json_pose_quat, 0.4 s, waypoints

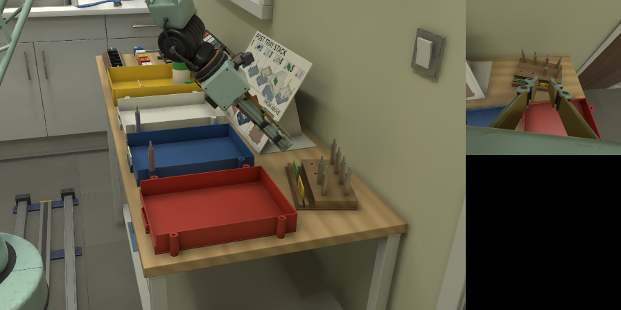R 278 -689 154, -14 -67 -73, -98 20 1, 29. Base. Camera -781 -263 668, 86 -25 -44, -27 -96 2
{"arm": {"position": [0.278, -0.689, 0.154], "rotation": [0.289, 0.588, -0.719, 0.232], "gripper": 0.029}, "base": [0.000, 0.000, 0.000]}

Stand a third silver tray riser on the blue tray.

{"arm": {"position": [0.256, -0.757, 0.147], "rotation": [0.290, 0.602, -0.701, 0.248]}}
